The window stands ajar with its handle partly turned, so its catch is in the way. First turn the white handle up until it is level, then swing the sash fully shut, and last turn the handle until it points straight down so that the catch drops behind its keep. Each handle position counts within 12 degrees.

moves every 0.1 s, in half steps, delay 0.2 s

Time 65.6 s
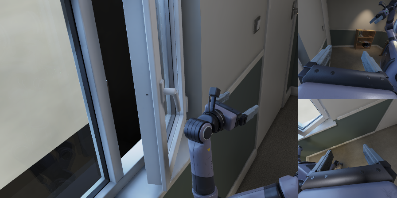C531 R684622505449573545570505572094e763632473 L558639471573507568568511427094e526706422

hold
L496498503499492497500
L491494509501480494500
L486490515501472489500
L484490519500468487500
L481488520500464487500
L479486521500462487500
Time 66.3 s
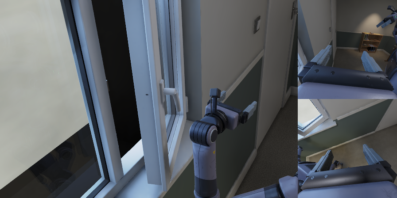C531 R684622505449573545570505572094e763632473 L555637474559502580580506441094e526708420

L477486520502462487500
L475486519502462487500
L473488518501462485500
L474488516501464485500
L473488514500464487500
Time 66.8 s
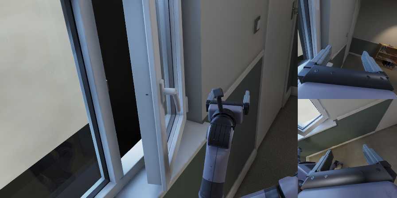C531 R684622505449573545570505572094e763632473 L549634480528496596596495472094e526707416

L473490514500462487500
L471490513502462487500
L471490510502462487500
L469492509500462487500
L469494505500464487500
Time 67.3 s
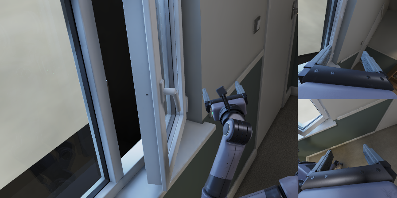C531 R684622505449573545570505572094e763632473 L542631483493494600598483506094e523701411

L468496502501464485500
L467498499501462485500
L467498495500462487500
L469500491500462487500
L469504487500462487500
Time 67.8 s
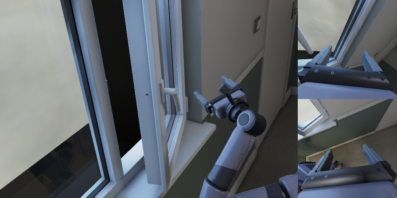C531 R684622505449573545570505572094e763632473 L533630484459497591587470538094e519688406

L470506483502462487500
L473506482502462487500
L474508481500464487500
L475510479501464485500
L477510478501462485500
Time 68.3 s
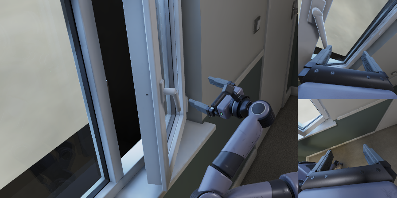C531 R684622505449573545570505572094e763632473 L525631480430503572565461565094e519669400

L480510477500462487500
L481512475498464486500
L483512476498466486500
L485512477500466487500e528428498
L492510480501470489500e531430495
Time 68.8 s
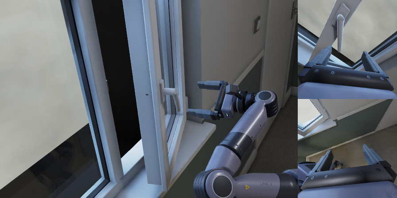C531 R684622505449573545570505572094e763632473 L520634473411514544534454582094e523649398

L493506483500472491500e532436498
L495504488499480493500e526454502
hold
hold
L497502501500500500491
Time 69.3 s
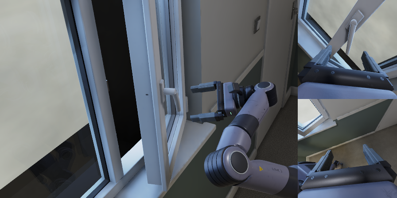C531 R684622505449573545570505572094e763632473 L518636470405520525513452587094e530636397

L487512509503500508500e499502497
L473524518504500515472e501500494
L460528523506500519500e504496491
L453526524507502521460e508492493
L455520520506502519470e510486494
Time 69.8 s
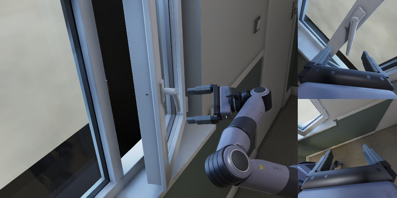C531 R684622505449573545570505572094e763632473 L512640473404511525516451585077e530636396

L459512516505500513478e511484496
L468504511503500508500e507490499
L478502509
L487500503
hold
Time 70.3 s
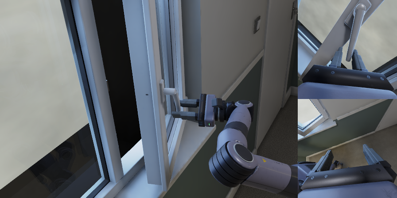C531 R684622505449573545570505572094e763632473 L502643477403499526522449583032e532633395

hold
L502500501498500499468
hold
L500500500500500500500
hold
hold
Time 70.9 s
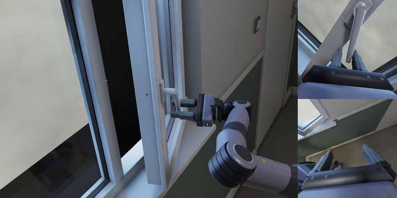C531 R684622505449573545570505572094e763632473 L502643477403500526522450584031e532633395

hold
hold
hold
L500494509516498495500
L506482525531498491500
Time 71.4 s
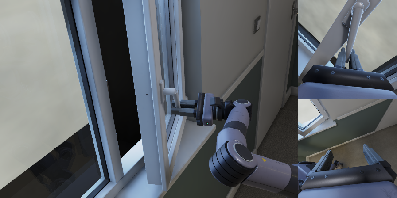C531 R684622505449573545570505572094e763632473 L502642478404499526523450583017e532633395

L508472538541500489500
L511464541546502489500
L510462538545504491500
L510460534546504493500
L510458529546504493500
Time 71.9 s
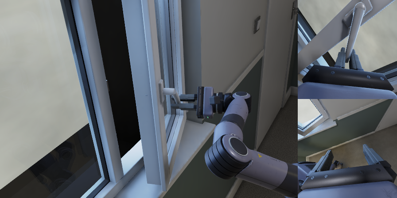C531 R683622505449573545570505572094e763632473 L503638483403502524515427567017e531633403

L509456527546502493500
L509452522546502493500
L508450520546502493500
L507448517547502494500
L507446512547502494500
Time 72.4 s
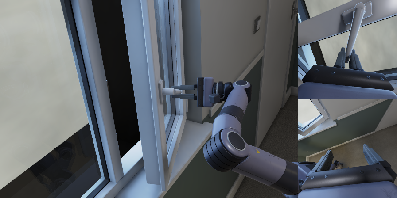C531 R683622505449573545570505572094e763632473 L504631488403502525508409540017e531632408

L506444510547500494500
L506444505547500494500
L506436501547500494500e492510512
L501438498545500495500e480530517
L483456498530506497500e476540504
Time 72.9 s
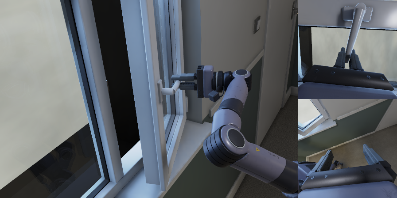C531 R683622505449574545570505572094e763632473 L505622491403502526499400507017e530632410

L462472501517512502500e476542486
L440478509510520503500e473550473
L430484515506524505500e474556472
L428488520504526506500e478556476
L430492521503524504500e483550480
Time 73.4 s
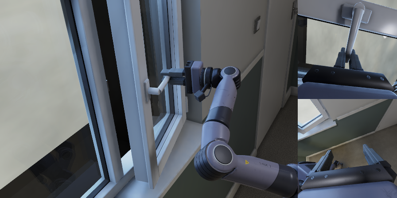C531 R683622505449574545570505572094e763632473 L493620494408502540498400499017e524645408

L439496519501520503500e488538488
L455500516498514504500e493524492
L466500510499508502500e497512496
L471500508499506502500e499504497
L479500503e500500500
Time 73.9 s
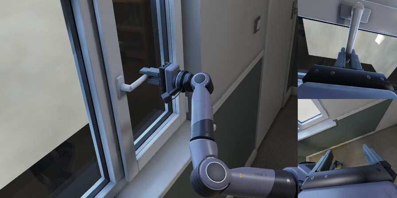C531 R684622505449573545570505572094e763632473 L480619501418500557500400500017e521653406

Le499502502
hold
hold
L488518501486500511500
L490536502472500520500
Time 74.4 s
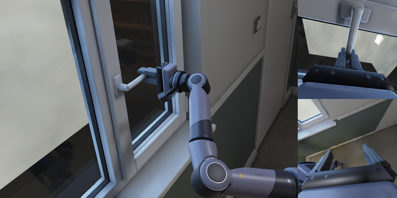C531 R684622505449573545570505572094e763632473 L479619501418500557500400500017e521654406

L491552500461500525500
L490566497455500525500
L486568493455500523500
L483566489456500521500
L480564486456500521500
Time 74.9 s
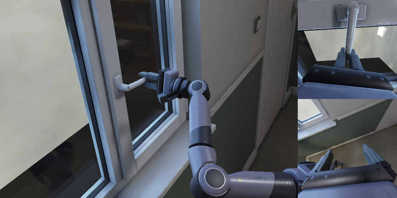C531 R684622505449573545570505572094e763632473 L479625500418496557520405523019e519659404

L478562482456498521500
L475562479455498520500
L469572472454496517500
L464582465452494516500
L459594457451492514500
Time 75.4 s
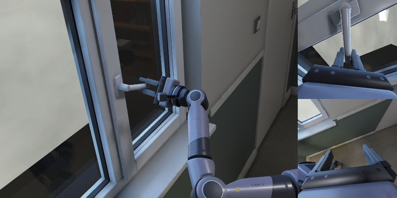C531 R685623506448573544570506572094e763632473 L478628499420493559542423548026e518668402

L485508490502500496500
R482494491 L487506500
hold
hold
R497498496
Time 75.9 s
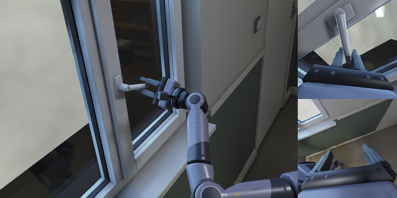C531 R684622505449573545570505572094e763633474 L478628497421491560545425548027e518670401

L483514494494496499505
L482514496503496490500
L483516498512494479500
L482518500517494475500
L491514509517496475500
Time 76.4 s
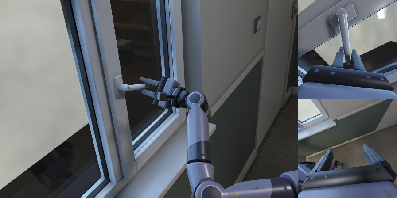C531 R684622505449573545570505572094e763632473 L476628497419494558538419544033e519668402

L496514513517496475500
L495514515515498478500
L496512509508498488500
hold
hold
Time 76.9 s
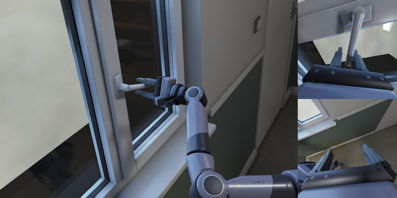C531 R684622505449573545570505572094e763632473 L476630499417501556521407531033e519661403

L499508502498500499467
hold
hold
hold
hold
hold
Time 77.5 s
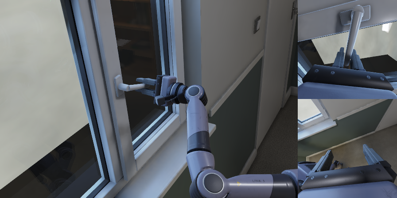C531 R684622505449573545570505572094e763632473 L476628499417500556521407531021e519660403

L496514500499500497500
L496504505507500490500
L493492510516500486500
L491482513522500482500
L488478516523500485500
L488486516513500495500
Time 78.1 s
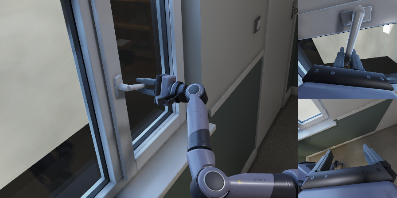C531 R684622504449573545570505572094e763633473 L476628499417502555515405527022e520657404

L486494515505502504500
L484498514500502504500
L485498513502500501500
hold
L485498513504500500500
